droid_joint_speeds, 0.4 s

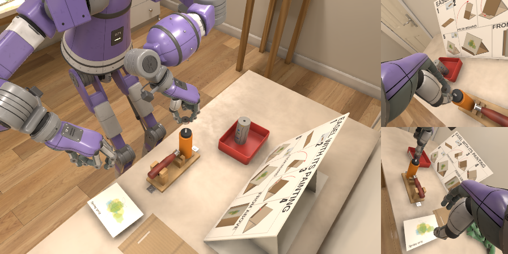R joints 34 66 9 105 90 -82 -30, 439 -370 221, 0 0 -100, 72 70 0, 51, tips 15 14 124, 24 80 125, 7 80 125, -10 40 66. L joints 114 -8 -98 81 69 -112 140, 472 -87 187, 0 1 -100, -59 -81 -1, 10, tips 15 -28 125, 15 -62 125, 6 -45 63, -11 -43 56. Torso joints 453. Base. Camera 887 -520 803, -46 50 -74, 72 69 2

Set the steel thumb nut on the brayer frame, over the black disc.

[0.00, 0.00, 0.00, 0.00, 0.00, 0.00, 0.00, 0.48, 0.000, 0.000, 0.000, 0.000, 0.000, 0.000, 0.000, 0.000, 0.000, 0.000, 0.000, 0.000, -0.04, 0.00, -0.03, -0.01, -0.03, 0.03, 0.00, 1.00, 0.000, 0.000, 0.000, 0.000, 0.000, 0.000, 0.000, 0.000, 0.000, 0.000, 0.000, 0.000, 0.000, 0.000, 0.000, 0.000]
